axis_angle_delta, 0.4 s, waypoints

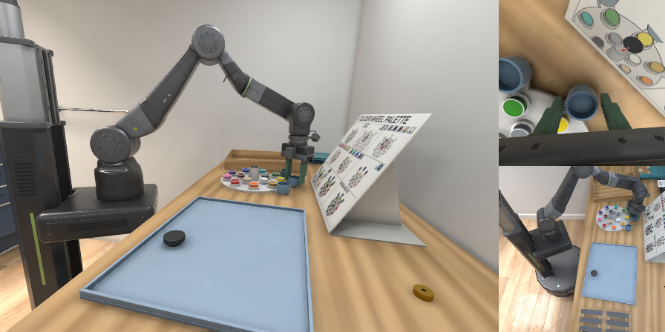R 644 -159 33, 1 0 -100, 33 -94 0, 53. Camera 228 -847 249, 32 92 -22, 95 -32 5

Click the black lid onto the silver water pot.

position: -0.1 -0.1 0.9; rotation: 0.19 0.97 0.18 0.1; gripper: 5.1
